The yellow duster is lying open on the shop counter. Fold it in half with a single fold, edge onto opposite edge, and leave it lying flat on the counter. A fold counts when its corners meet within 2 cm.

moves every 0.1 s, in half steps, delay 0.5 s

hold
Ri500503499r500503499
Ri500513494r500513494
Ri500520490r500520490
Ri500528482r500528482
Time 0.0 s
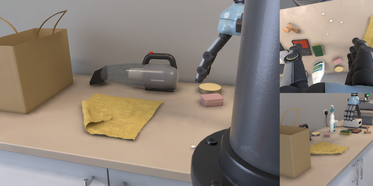C523 R559555411500600500410500545152t500408676i530590678m500590678r470590678e577392347

Ri500522485r500522485
Ri500515489r500515489
Ri500508494r500508494
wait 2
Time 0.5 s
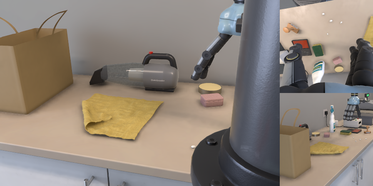C523 R559555411500600500411500545152t500408676i530601674m500590678r470601674e577392347

R490502506500504500500t500504500m500497500
R470504517500510500500t500507500m500493500
R446506531500518500500t500510500m500490500
R427508543500524500500t500511500m500489500
R417512550500528500500t500510499m500490499
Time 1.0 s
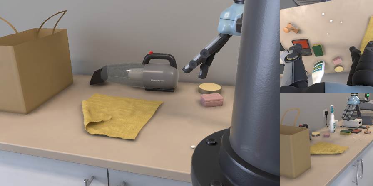C523 R559555411500600500411500545152t500407676i530624658m500590678r470624658e577392347

R411512552500530500500t500508499m500490499
R409512553500530500500t500507499m500490499
R409510553502530499500t500506500m500489500
R411512552503530501500t500507500m500489500
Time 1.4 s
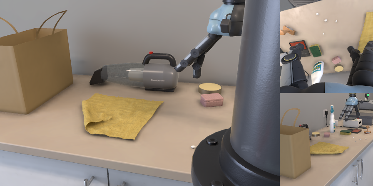C523 R552556415500600500415500552143t500416676i530623658m500581679r470623658e573393349

R411512552501530502500t500507500m500488500
R411512552501530502500t500508500m500488500
R410512555502530499500t500509500m500494500
R409512553502530499500t500509500m500495500
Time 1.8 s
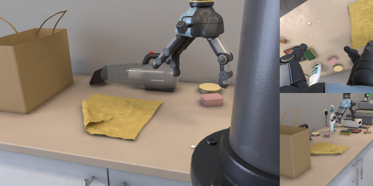C523 R534558426501600499428501569120t500425676i530623658m500569678r470623658e562400356

R409512553501530502500t500509500m500497500
R412512554501530502500t500509500
R412510554503530501500t500498500m500497500
R420510546503526501500t500506500i500499501m500485499r500499501
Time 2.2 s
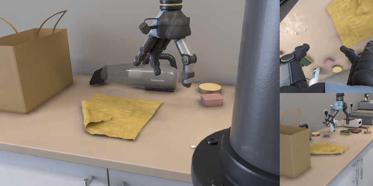C523 R516561436500600499444501583099t500433676i530623658m500555678r470623658e550408362

R431508537503522501500t500499500i500501499m500499500r500501499
R457506526501516502500t500504500
Rt500504500
R498500501i500502498r500502498
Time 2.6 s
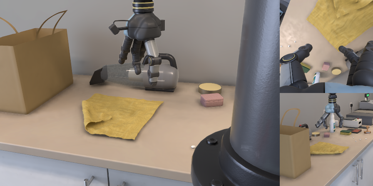C523 R498563447500600499463501593086t500442676i530623658m500551678r470623658e537418368

hold
hold
R485526495502498499500i500503497r500503497
R469552489500496500500
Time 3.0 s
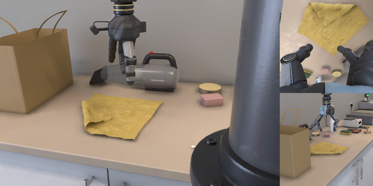C523 R486565454500600499477501597082t500443676i530623659m500548678r470623659e528427371

R453578480500494500500
R450584479500494500500
R456576477
R465558484502496499500
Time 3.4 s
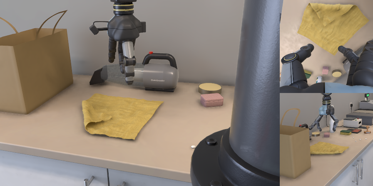C523 R486565454500600500477500597080t500446676i530622659m500550678r470622659e528427371

R482532492
hold
hold
hold
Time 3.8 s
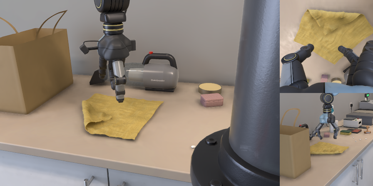C523 R477580450500600499473501596080t500447676i530622659m500550678r470622659e522436373

hold
R500516500
R500534500e490522506
R501540497e488526507
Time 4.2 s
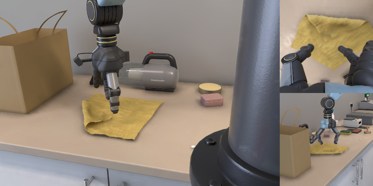C523 R473586449501600500472500596080t500447676i530622659m500550678r470622659e518441374

R500532500e492520506
R502524499
R500520500
R500518500
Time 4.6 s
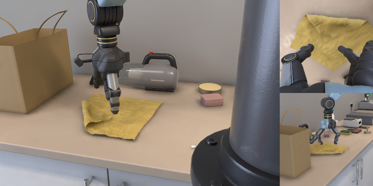C523 R473587449500600500472500596080t500447676i530622659m500550678r470622659e518441374

R499516498
hold
hold
R500500500
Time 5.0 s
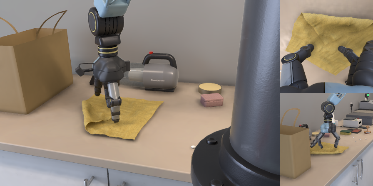C523 R474594449500600500472500596080t500447676i530622659m500550678r470622659e516446376

hold
hold
R500502500
R500504500
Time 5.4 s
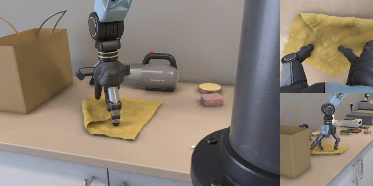C523 R473597449500600500472500596080t500447676i530622659m500550678r470622659e515448376

hold
hold
R499498498t500503500i500502498m500496501r500502498
R497494497t500507500m500493501
R485494495t500510500m500490501
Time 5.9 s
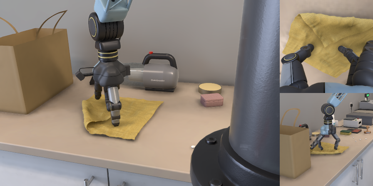C523 R473597449500600500472500596080t500447676i530622659m500550678r470622659e515448377

R475496493t500512500i500503497m500489500r500503497
R460498488t500512500m500488500
R453500485t500512500m500488500
R446500484t500512500m500489500
R446500484t500506500m500494500
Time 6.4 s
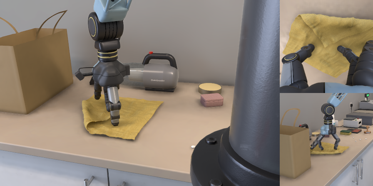C523 R473597449500600500472500596072t500450676i530621660m500545678r470621660e515448376

R443498482t500506500m500496500
R445500482t500506499m500491498
R443500482t500515495i500500499m500478492r500500499
R444500484t500520493i500496503m500470488r500496503
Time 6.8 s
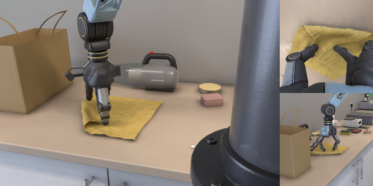C523 R465597446500600500472500596046t500463676i530621660m500532679r470621660e512449375

R443498482t500513496i500493506m500483494r500493506
R445498482t500505500i500494505m500497501r500494505
R446496484t500499502i500495503m500506505r500495503
R446488485t500498502i500496503m500506504r500496503
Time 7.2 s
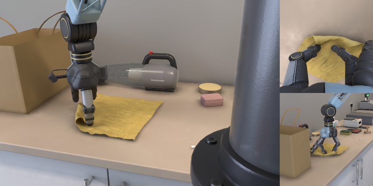C523 R455596444500600500472500596034t500469676i530621661m500526678r470621661e506452372

R460466488i500499500m500505503r500499500
R475448491t500498502i500505497m500504503r500505497
R490456498i500507495m500504502r500507495
Rt500496502i500519485m500509502r500519485
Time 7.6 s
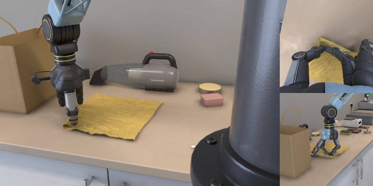C523 R442597440501600500472500596000t500483672i530612667m500505672r470612667e500456369

R500500500498500501500t500494501i500516487m500512501r500516487
Rt500491501m500513501
R502498499i500508493r500508493
Ri500505496r500503497
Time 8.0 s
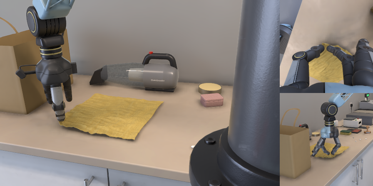C523 R435589438500600501472500596007t500481674i530607671m500511676r470607671e497455366

Ri500505496r500505496
R504496500500496500500
R521488504500484500500
R538480508500470500500
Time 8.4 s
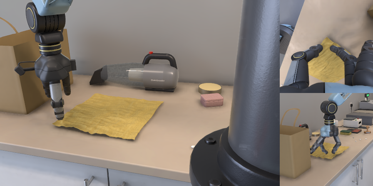C523 R434588438500600500472500596025t500475676i530620661m500523678r470620662e497454365

R550476510500462500500
R550474510500460500500
R549476508500462500500
R550476510500462500500
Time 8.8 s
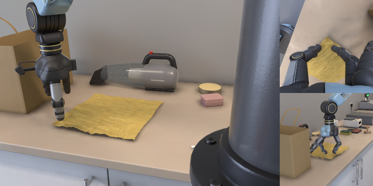C523 R435588438500600500470500595032t500472676i530624658m500526678r470624657e497454366

R550476510500460500500
R548476512500460500500
R547476509500462500500
R550476510500462500500
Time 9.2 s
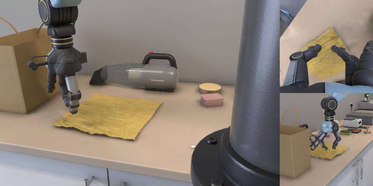C523 R443584440500600500449500586032t500471676i530623658m500526678r470625657e504448368

R550476510500462500500
R550476510499462498500
R547476509499462498500
R542480508497466499500
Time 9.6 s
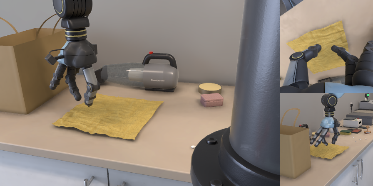C523 R454579442500600501425499567032t500471676i530623658m500526678r470625657e513441371

R526486506498480501500
hold
R499500498500500500500
hold
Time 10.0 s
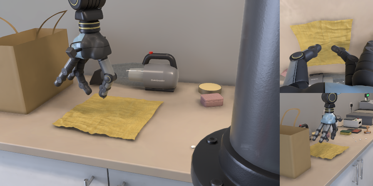C523 R464574444500600501410500544032t500471676i530623658m500526678r470625657e522435373

hold
hold
R508510525
R518518553
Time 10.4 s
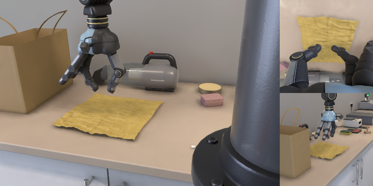C523 R468572445500600500406500533032t500471676i530623658m500526678r470625657e527433375

R528530584
R531532595
R533534601
R534534603
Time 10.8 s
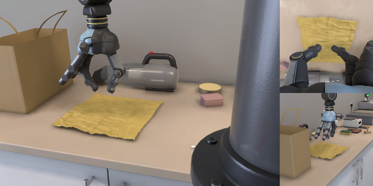C523 R468572445500600500406500533032t500471676i530623658m500526678r470625657e527433374

R536536602
R533534597
R527528580
R519520561
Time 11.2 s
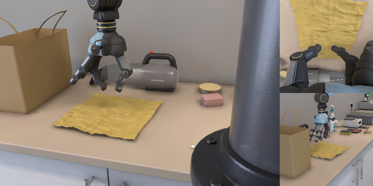C523 R473578461500600499406500533032t500471676i530623658m500526678r470625657e529444382

R509510533
hold
hold
hold
